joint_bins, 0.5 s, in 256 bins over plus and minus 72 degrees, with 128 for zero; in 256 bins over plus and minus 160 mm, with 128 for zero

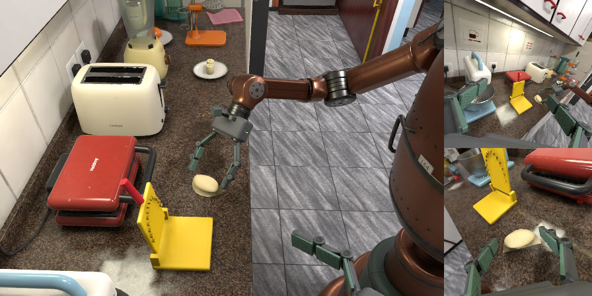R joints 32 31 -16 86 -116 67 -34, 659 -96 43, 42 59 -69, 81 -58 -1, 104. L joints 8 59 23 104 -72 60 -40, 556 366 350, 71 -66 -24, -68 -73 0, 138. Torso joints 463. Camera 594 617 798, 3 -74 -68, -100 -3 0

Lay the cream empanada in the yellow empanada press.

128 127 127 126 128 126 127 192 128 128 128 128 128 128 128 255 128
